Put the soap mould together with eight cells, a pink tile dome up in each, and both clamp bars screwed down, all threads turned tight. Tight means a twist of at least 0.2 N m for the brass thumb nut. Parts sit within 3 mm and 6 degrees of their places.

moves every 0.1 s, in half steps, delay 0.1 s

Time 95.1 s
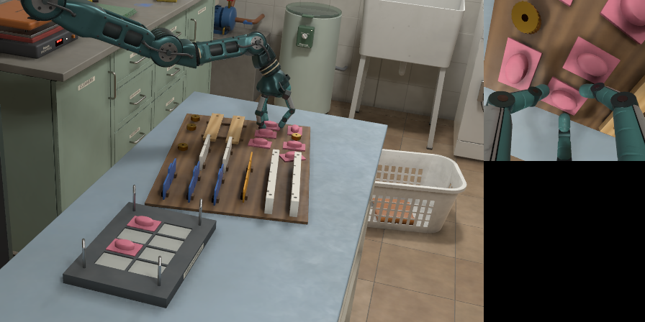C525 R534692717500600500401500516050t500467652i529517653m471517653e455634695

Rt500504501i495497500m505497500
hold
Rt500504500m505497500
Rt500506500i495497500m505497500
Rt500506500i499499500m501499500
hold
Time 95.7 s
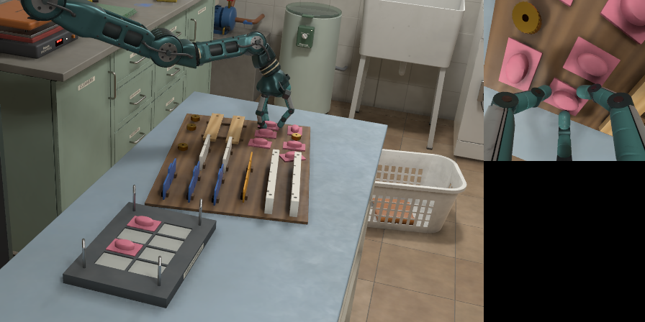C525 R534692717500600500401500516041t500471653i525514653m475514653e455634695

Rt500501500i497498499m503498499
Rt500504498i493496497m508496497
Rt500506497i490494496m510494496
hold
R498498500
R498486500
R500466500
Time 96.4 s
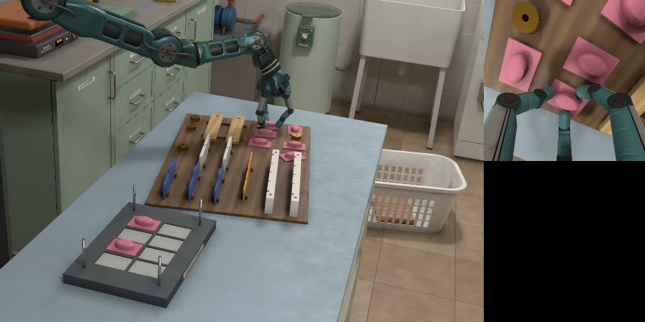C525 R534691717500600500401500516039t500475652i525514653m476514653e455634695

R500446500
R500448500
hold
R500494500
hold
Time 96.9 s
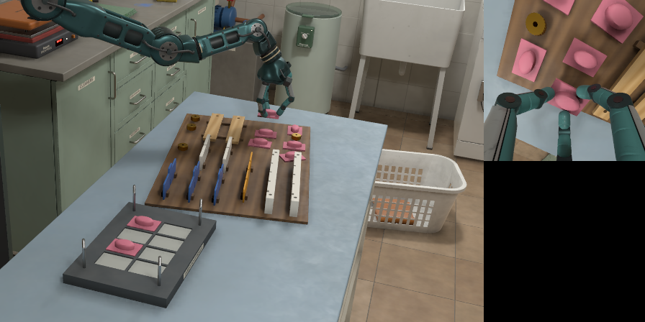C525 R533682717500600500401500516038t500475652i525514653m476514653e455633695

hold
R500484498
R500470498
R500462500
R500466500
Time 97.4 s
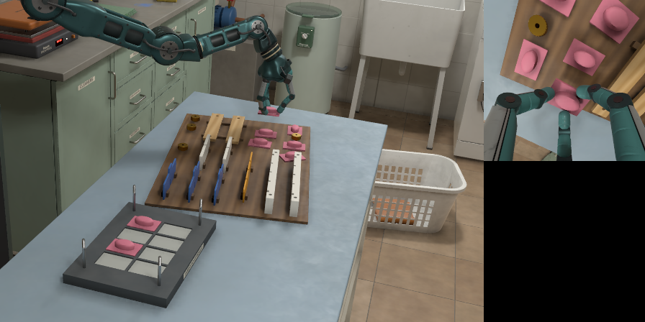C525 R534679717500600500401500516038t500475652i525514653m476514653e456632695

R500478500
R500492500
hold
hold
B500500499
B500500491
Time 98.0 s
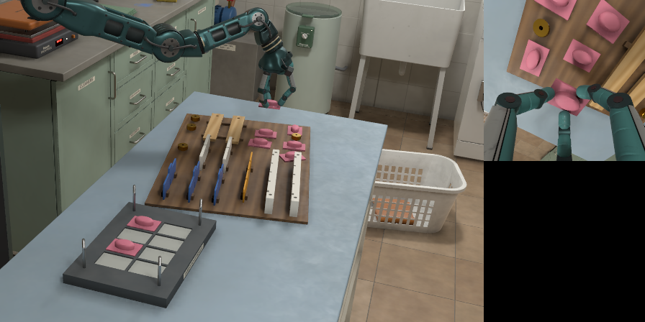C525 R534675717500600500401500516038t500475652i525514653m476514653e456631696

B500500476
R501500496 B500500458
B500500444
R500500494 B500500434
R500500496 B500500429
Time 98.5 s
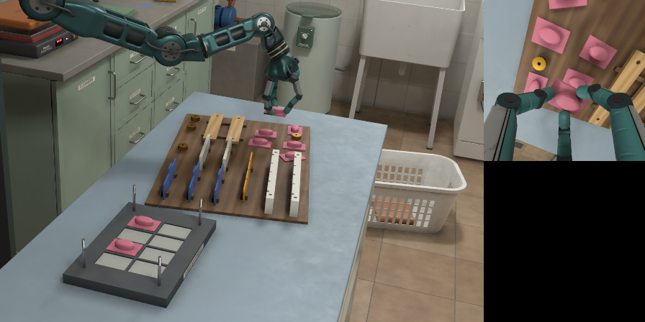C525 R539675695500600500404500528038t500475652i525514653m476514653e460631681

B500500429
B500500435
B500500445
B500500459
R501500504 B500500476
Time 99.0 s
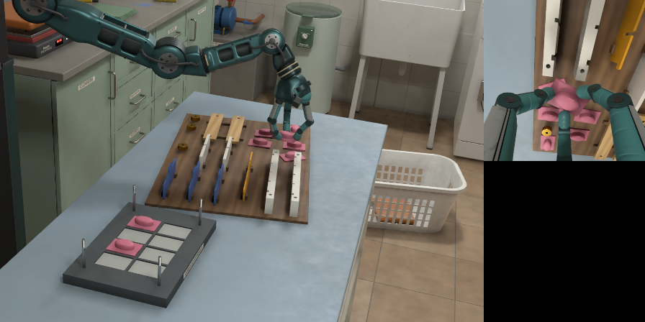C525 R542675654500600500413500549038t500475652i525514653m476514653e462631659

hold
R500498506
hold
hold
hold
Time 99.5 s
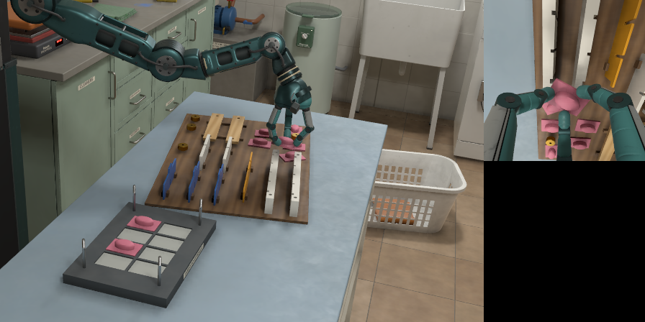C525 R541675650500600500414500551038t500475652i525514653m476514653e462631658

hold
R501490487500516494500
R501480473500534485500
R501480454501554479500
R501486444504566476500
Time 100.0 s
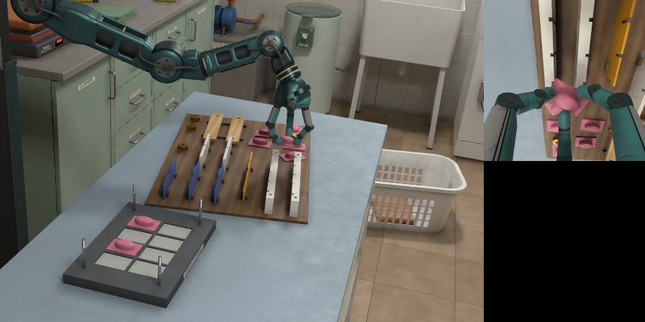C525 R542672646507600500424505564038t500475652i525514653m476514653e460634658

R501492438506572474500
R501494438508572473500
R499496438510572473500
R497498439512572472500
R495500437516572471500
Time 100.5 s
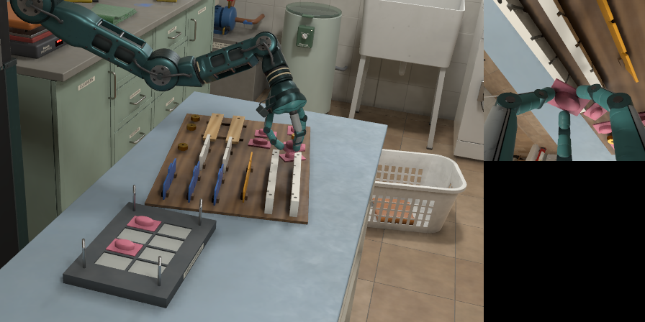C525 R542670630529596496479511597038t500476652i525514653m476514653e459637653

R493498438518570473500
R490498436520570472500
R490498436522570472500
R488502435524570473500
R486500437526568473500
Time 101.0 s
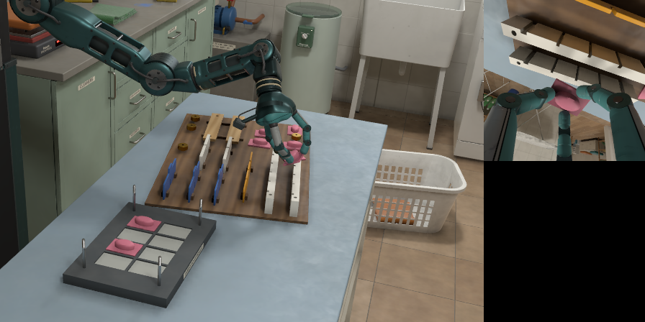C525 R541670614547587487542491590038t500476652i525514653m476514653e458636646

R484500436528566472500
R482500436531566474500
R480500437533566473500
R478500437533566473500
R476500436535566475500
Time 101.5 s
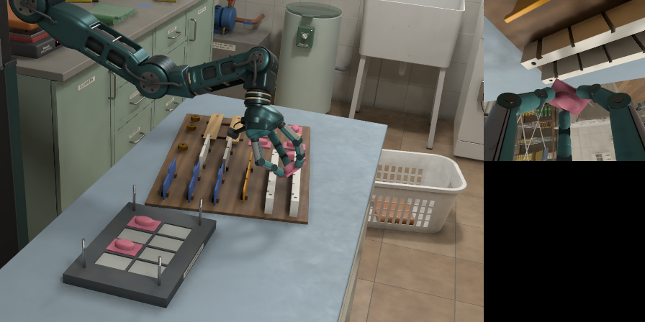C525 R536670597557579478578457546037t500476651i525514653m476514653e456635635

R474500436537564474500
R472500437537562474500
R468500438537562476500
R467498440540564478500
R465498441540564478500
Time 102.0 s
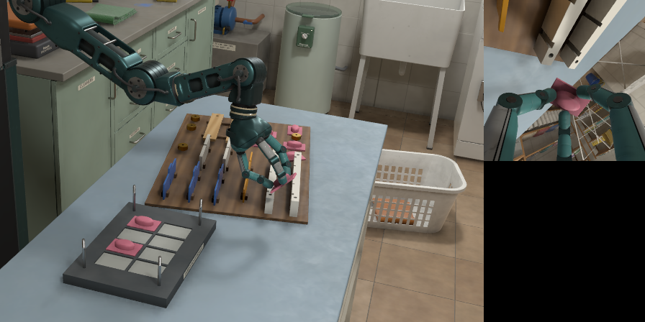C525 R530670582559575470576436488036t500478651i525514653m476514653e452635625

R463500441540564478500
R461500442540562480500
R457498445542564479500
R456498447543564481500
R454500450541564484500
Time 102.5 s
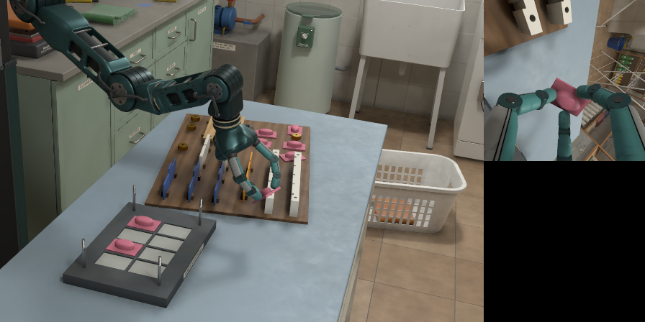C525 R519670566553576464533442426036t500478651i525514653m476514653e443636610

R454500450540564486500
R453500452540566486500
R452498454540566486500
R450500457540566488500
R450500457539568490500
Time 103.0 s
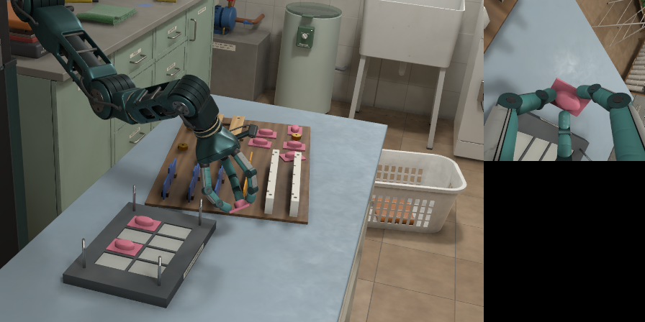C525 R508670554543583464482469407036t500478651i525514653m476514653e436637603

R449500459537570493500
R449500461536568495500
R448504464534568496500
R446506466534570498500
R447508468533572500500
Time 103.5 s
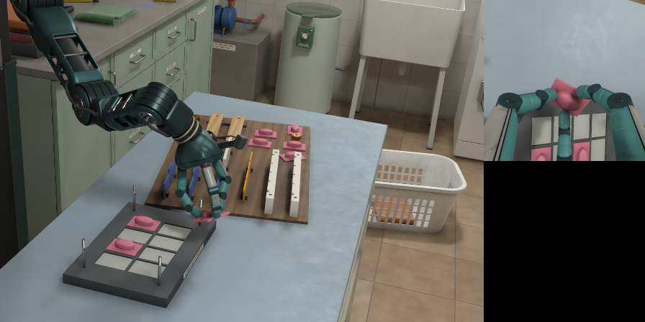C525 R493670543527592472424502434036t500478651i525514653m476514653e426640597

R447508468532572502500
R446516472530572505500
R446522472528572505500
R446534474527572510500
R449546478526568512500
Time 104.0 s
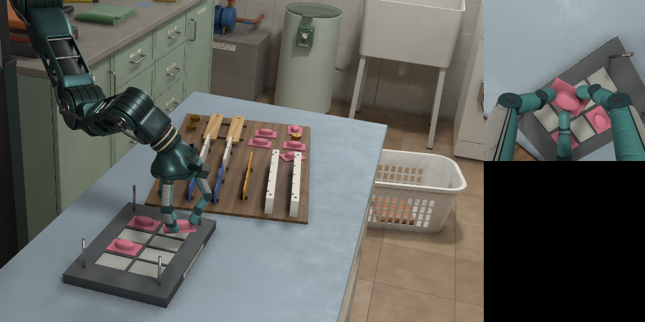C525 R478675536511599487401510495036t500478651i525514653m476514653e421641595

R464556486521550511500
R478556493515528509500
R489536499507512504500
R496514501500504502500
hold
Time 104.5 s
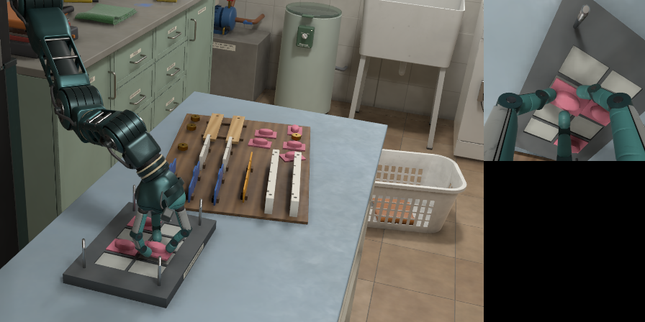C525 R471686534501600500404501527036t500478651i525514653m476514653e420641594

hold
hold
hold
R502504500498498499500
R500506502493496498500
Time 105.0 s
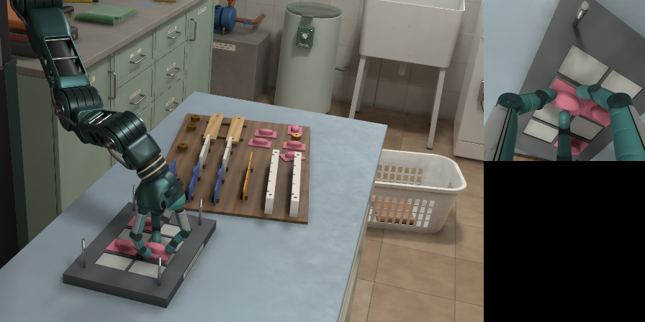C525 R471687534501600499404501527036t500478651i525514653m476514653e420642595

R500508502
R500506500
R502504501
R504502501
R502502501501500498500
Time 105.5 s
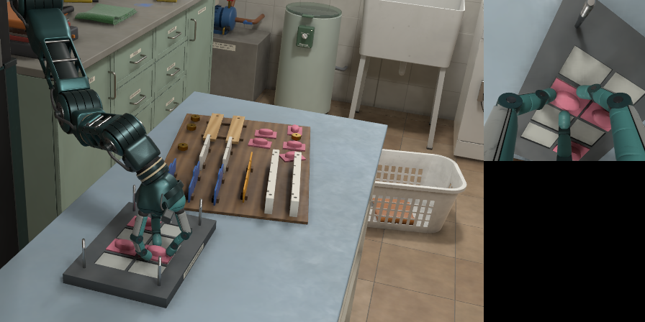C525 R472688534502600497403503526036t500478651i525514653m476514653e420644596

R500500500503500495500
hold
hold
R500500500502500500500
hold
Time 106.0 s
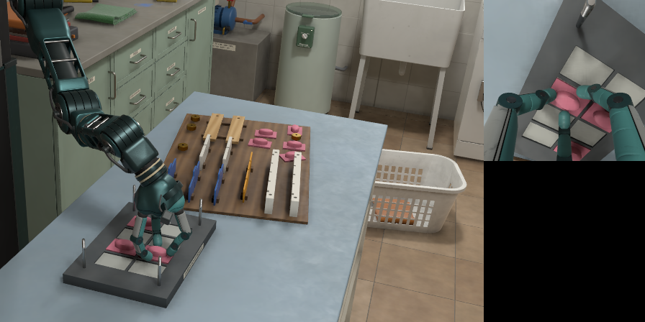C525 R472688534504600498404504526036t500478651i525514653m476514653e419643595

hold
R500500502t500501500
Rt500498500i493496497m507496497
Rt500493501i499499498m501500498
Rt500490501i503501499m497502499
Rm496502499
Ri503502500m496502500
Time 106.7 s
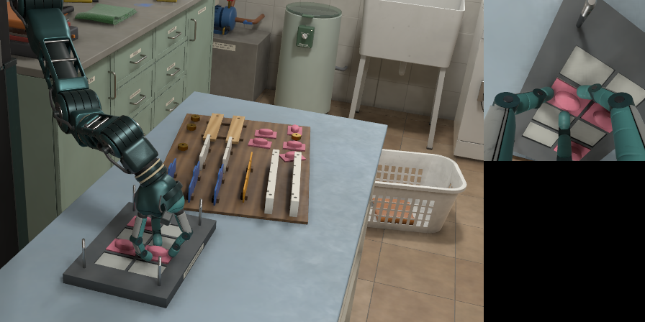C525 R472688534504600499404504526043t500470652i526515652m475515652e419643595

R500498500i502501500
R500486500
R500472500
R500464500
R500464500
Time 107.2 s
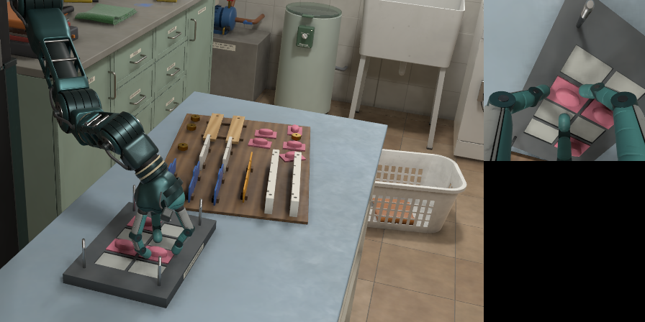C525 R472686534504600499404504526049t500468652i528516652m472516652e419643595

R500476500
hold
hold
hold
R514484507495486497500t500499500
